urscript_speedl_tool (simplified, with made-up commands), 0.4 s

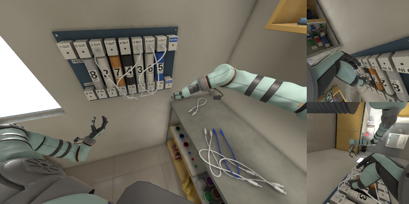R 114 309 398, -39 66 64, -85 0 -53, 27, tips 13 12 104, 13 67 105, 5 37 62. L -334 485 398, 6 -78 63, -64 -51 -57, 37, tips 13 -15 105, 18 -64 105, 3 -64 106. Base. Head 20 40. Camera 1502, -1 66 75, 100 1 0

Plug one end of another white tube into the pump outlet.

right: speedl(in_tool([0.052, -0.042, 0.006, 0.04, 0.07, -0.11]), a=5)
right: rq_move(168)
right: set_thumb([0.000, 0.000, 0.000])
right: set_index([0.000, 0.000, 0.000])
right: set_middle([0.000, 0.000, 0.000])
left: speedl(in_tool([-0.001, 0.001, 0.000, 0.00, 0.00, 0.00]), a=5)
left: rq_move(138)
left: set_thumb([0.000, 0.000, 0.000])
left: set_index([0.000, 0.000, 0.000])
left: set_middle([0.000, 0.000, 0.000])
set_base([0.000, 0.000, 0.000])
set_head([0.00, 0.00])
